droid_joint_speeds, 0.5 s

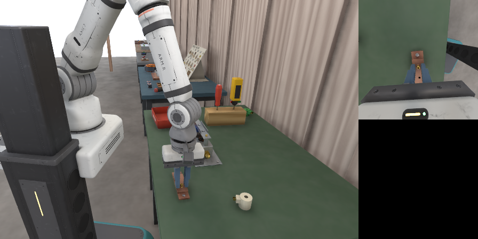R joints 113 34 124 -1 22 49, -107 -391 877, 0 1 -100, -32 95 1, 15. Torso joints 552. Base. Camera -617 -439 1310, 91 11 -41, 12 -99 2

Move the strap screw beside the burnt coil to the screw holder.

[-0.03, -0.08, 0.01, 0.00, 0.08, 0.03, 0.82, 0.000, 0.000, 0.000, 0.000]
